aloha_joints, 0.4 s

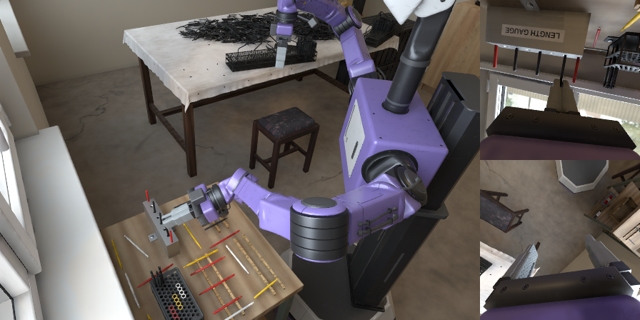R joints 154 64 64 111 5 -144 105, 369 -282 335, 0 0 -100, 0 100 0, 94. L joints 120 48 41 120 -127 -98 150, 592 302 120, 82 46 -33, -49 87 0, 4. Torso joints 601. Camera 357 795 789, 9 -75 -65, -99 -16 4
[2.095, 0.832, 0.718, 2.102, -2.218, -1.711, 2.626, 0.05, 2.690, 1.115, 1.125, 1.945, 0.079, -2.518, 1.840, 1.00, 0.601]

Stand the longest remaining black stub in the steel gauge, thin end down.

[2.038, 0.818, 0.718, 2.093, -2.241, -1.728, 2.668, 0.00, 2.691, 1.115, 1.125, 1.945, 0.080, -2.518, 1.841, 1.00, 0.601]
